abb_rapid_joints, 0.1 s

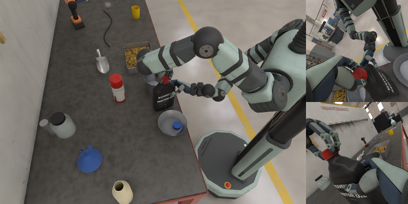R joints 35 -5 86 85 -65 36 -78, 466 202 127, 50 86 -10, 87 -50 1, 50, tips 13 10 105, 17 72 105, 3 73 105, -11 73 102. L joints 132 12 -18 81 -69 -56 -74, 476 226 220, 1 1 -100, 32 95 1, 31, tips 13 -20 104, 19 -63 105, 3 -66 105, -10 -58 102. Torso joints 787. Camera 161 775 910, 34 -48 -81, -83 -56 -1
T_ROB_R: MoveAbsJ [35.0,-4.6,85.7,85.3,-65.4,36.0,-77.7], vmax, fine, tool0;
T_ROB_R: g_MoveTo 50.3;
T_ROB_R: Set_thumb [12.8,9.6,104.8];
T_ROB_R: Set_index [17.3,72.4,105.3];
T_ROB_R: Set_middle [3.3,72.6,105.4];
T_ROB_R: Set_ring [-10.7,72.6,102.3];
T_ROB_L: MoveAbsJ [132.4,12.5,-18.3,81.4,-69.3,-55.5,-73.6], vmax, fine, tool0;
T_ROB_L: g_MoveTo 31.4;
T_ROB_L: Set_thumb [12.8,-20.2,104.4];
T_ROB_L: Set_index [18.6,-62.8,105.3];
T_ROB_L: Set_middle [3.3,-65.7,105.5];
T_ROB_L: Set_ring [-10.4,-58.2,101.8];
Set_torso [786.6];

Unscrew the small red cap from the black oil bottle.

T_ROB_R: MoveAbsJ [34.9,-4.7,85.6,84.9,-65.2,35.9,-77.3], vmax, fine, tool0;
T_ROB_R: g_MoveTo 35.9;
T_ROB_R: Set_thumb [15.6,47.0,93.6];
T_ROB_R: Set_index [16.7,48.7,101.9];
T_ROB_R: Set_middle [4.1,57.9,103.2];
T_ROB_R: Set_ring [-10.5,66.1,102.0];
T_ROB_L: MoveAbsJ [134.6,11.7,-20.3,85.6,-66.6,-50.2,-71.8], vmax, fine, tool0;
T_ROB_L: g_MoveTo 16.2;
T_ROB_L: Set_thumb [16.2,-49.8,92.9];
T_ROB_L: Set_index [17.1,-45.8,100.8];
T_ROB_L: Set_middle [3.7,-54.7,102.8];
T_ROB_L: Set_ring [-9.8,-55.8,100.8];
